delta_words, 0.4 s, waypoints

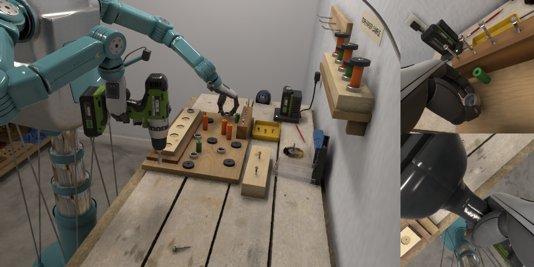R -190 391 922, 9 68 73, -9 74 -67, 0, tips 15 58 109, 21 44 88, 5 37 78. L 138 594 1430, 0 100 0, -96 0 -29, 25, tips 15 -27 123, 22 -66 125, 4 -68 125. Base. Camera 648, 1 44 90, 100 -3 0

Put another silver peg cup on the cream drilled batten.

R left 1 up 4 near 1 tipnear 1 tipright 1t506531472i498488487m501498490 L left 70 up 24 near 32 close 15t501487497i499509498m500505499 B500500500
